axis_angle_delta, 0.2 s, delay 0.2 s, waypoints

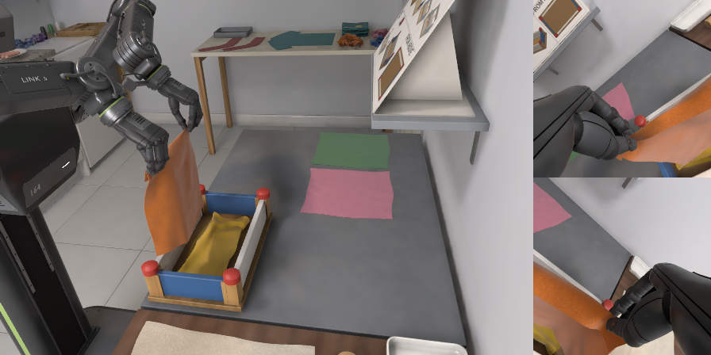R 468 -82 310, -1 0 -100, 100 -3 -1, 0, tips 14 28 103, 18 40 105, 3 38 105, -10 38 102, -23 40 92. L 457 108 307, 0 0 -100, -99 -11 0, 0, tips 13 -33 105, 18 -43 106, 3 -44 105, -10 -39 102, -23 -40 92. Base. Camera 863 -743 713, -22 82 -52, 97 21 -7

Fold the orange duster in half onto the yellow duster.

right position: 0.0 0.0 -3.0; rotation: 0.11 -0.23 0.97 0.5; thumb: 0.3 2.6 -1.2; index: -0.3 -1.6 -0.9; middle: 0.1 -0.7 -0.4; ring: 0.0 0.0 0.0; little: 0.0 0.2 0.0
left position: -0.5 -0.1 -3.5; rotation: -0.18 -0.97 0.16 0.1; thumb: 0.4 -3.1 -1.7; index: -0.2 1.8 -0.9; middle: 0.1 0.8 -0.3; ring: 0.0 0.0 0.0; little: 0.0 0.0 0.0
base: 0.0 0.0 0.0
